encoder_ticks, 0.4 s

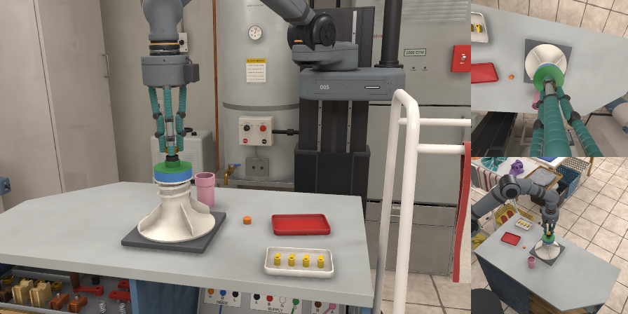R joints 23 16 47 78 -17 64 -108, 552 -341 207, 0 0 -100, 79 -62 0, 27. Torso joints 881. Camera 1385 13 436, -93 -23 -28, -24 97 -2
2310,2229,2586,2932,1850,2780,817,27,881

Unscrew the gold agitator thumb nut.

2364,2156,2584,2937,1852,2778,457,22,881
